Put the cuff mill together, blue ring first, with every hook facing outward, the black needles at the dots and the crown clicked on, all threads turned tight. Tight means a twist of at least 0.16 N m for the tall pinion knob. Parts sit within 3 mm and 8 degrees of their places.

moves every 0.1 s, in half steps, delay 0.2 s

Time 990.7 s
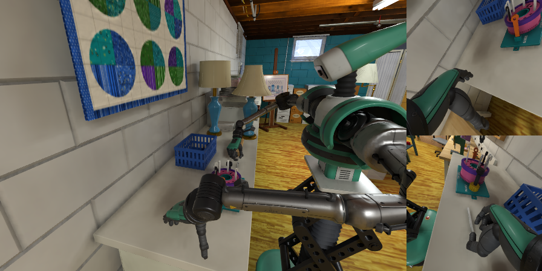C520 R552629503519595475420500440011t517528606i517566607m507544574r490541566l478539560e633548548 L492603344500600500556500417096t515517620i521389622m504388623r488388618l472391599e583543301

R507498514492572496500
R507500514491570497500
R507498510492564498500
R505496507492556498500
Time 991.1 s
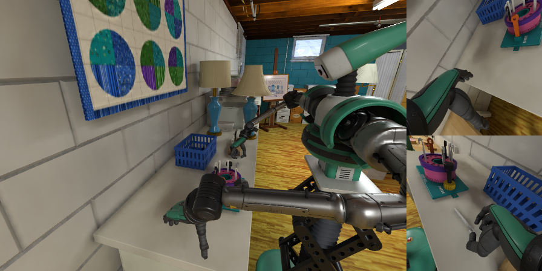C520 R553629506505593462401500488011t517528606i517566607m507544574r490541566l478539560e645546548 L492603344500600500556500417096t515517620i521389622m504388623r488388618l472391599e583543301

R505498504493548500500
R505500507494540502500
R503500505496532501500
R501498504497522499500
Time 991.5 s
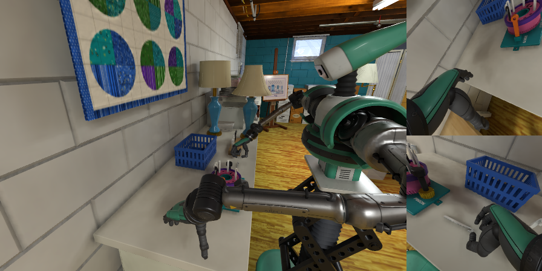C520 R554629507493591459402500517011t517528606i517566607m507544574r490541566l478539560e652546548 L492603344500600500556500417096t515517620i521389622m504388623r488388618l472391599e583543301

R499498503498512501500
hold
hold
hold
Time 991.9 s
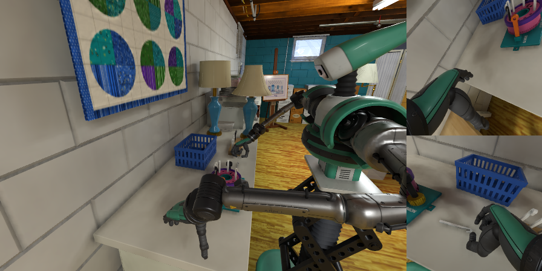C520 R554628507488590458404500528011t517528606i517566607m507544574r490541566l478539560e653547547 L492603344500600500556500417096t515517620i521389622m504388623r488388618l472391599e583543301

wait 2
R495512493500494500500
R491524484500488500500
R489532484500488500500
R490532485500490500500e470512502
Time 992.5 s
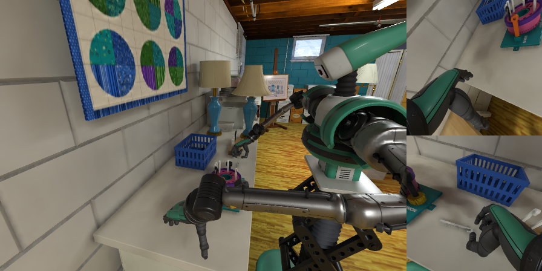C520 R553631506489590458403500524011t517528606i517566607m507544574r490541566l478539560e650547548 L492603344500600500556500417096t515517620i521389622m504388623r488388618l472391599e583543301

R494528492e478514500
R499520496500496500500e487512499
R500512500
R501510502
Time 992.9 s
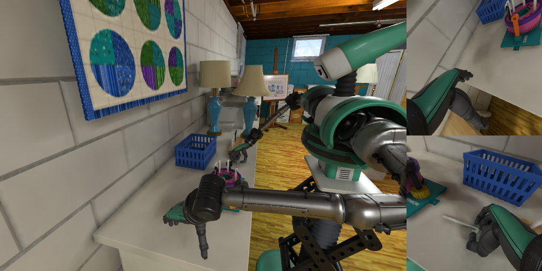C520 R552637504492590457402500518011t517528606i517566607m507544574r490541566l478539560e645549548 L492603344500600500556500417096t515517620i521389622m504388623r488388618l472391599e583543301

hold
Ri500500501
Rt500500501
hold
Rt500502501i500498501
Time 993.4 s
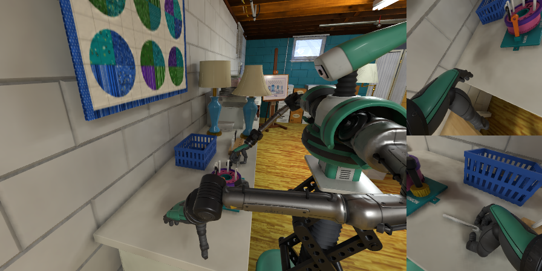C520 R551638504492590457402499518011t518528606i518565607m507544574r490541566l478539560e645550548 L492603344500600500556500417096t515517620i521389622m504388623r488388618l472391599e583543301

Rt499505501i500496501
R502502499i500495500
Rt499504500i500495500
Ri501495500
Ri501495500
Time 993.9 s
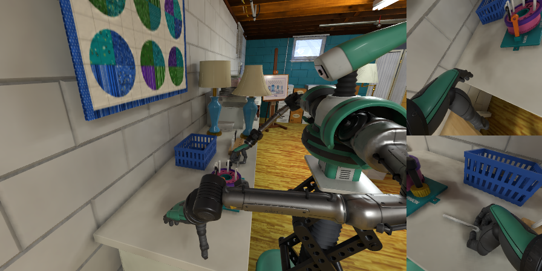C520 R552637504492590457402500518004t518533606i518560608m507544574r490541566l478539560e645550548 L492603344500600500556500417096t515517620i521389622m504388623r488388618l472391599e583543301

Rt500502500i501495500
Rt500500499i500499499
R501502502t500502498i500498498m500500498r500500497l501500498
R501496502t500503498i500497498m500500497
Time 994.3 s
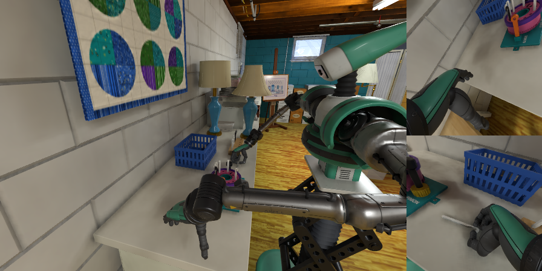C520 R552637504492590457402500518002t518533607i519557608m507544574r490541566l478539560e645550548 L492603344500600500556500417096t515517620i521389622m504388623r488388618l472391599e583543301

R501488502t500505498i500496498m500500497r500500497l501500497
R500478500t500503499m500500497r500500497
R500474500t500501500i501497499m500500497l500500498
R500470500m500500497r500500497l500500498
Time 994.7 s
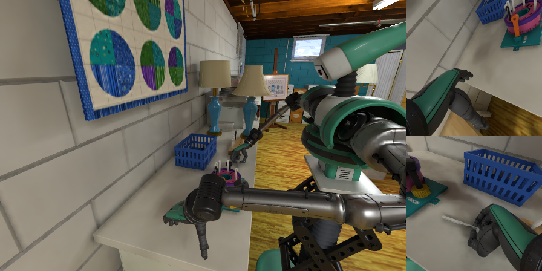C520 R552635504492590457402500518002t518534606i518557608m507544570r490541562l479539556e646549548 L492603344500600500556500417096t515517620i521389622m504388623r488388618l472391599e583543301

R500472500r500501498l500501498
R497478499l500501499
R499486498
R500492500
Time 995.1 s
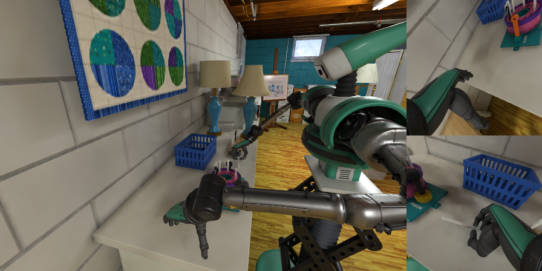C520 R552630504492590457402500518002t518534606i519557608m507544567r491541560l479540554e649548548 L492603344500600500556500417096t515517620i521389622m504388623r488388618l472391599e583543301

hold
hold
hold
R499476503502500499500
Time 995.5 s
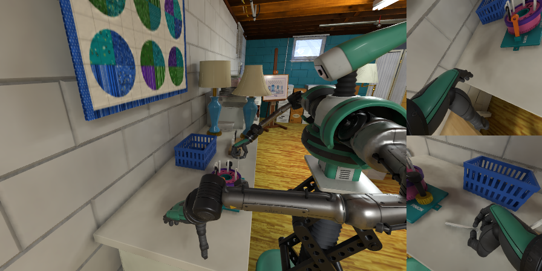C520 R552629504492590457402500518001t518534606i519557608m507544567r491541560l479541554e649547548 L492603344500600500556500417096t515517620i521389622m504388623r488388618l472391599e583543301

R502450506504502499500
R503424515515502497500
R506410530525500495500
R509418545540500492500t500503499i500497499
